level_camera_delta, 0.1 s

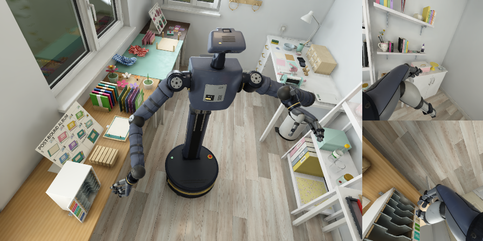R -294 1116 481, -94 33 -13, 34 93 -11, 10, tips 15 34 124, 24 59 125, 6 59 125, -10 40 66, -22 39 60. L 609 667 557, -17 58 -80, -92 20 34, 96, tips 15 12 123, 21 -106 124, 4 -106 125, -13 -107 122, -28 -104 102. Base. Camera 1263, 6 74 68, 100 -8 0

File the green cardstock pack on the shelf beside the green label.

R501499500500500500501t500500500i500500500m500500500r500500500l500500500 L501500501500500500500 B439501480
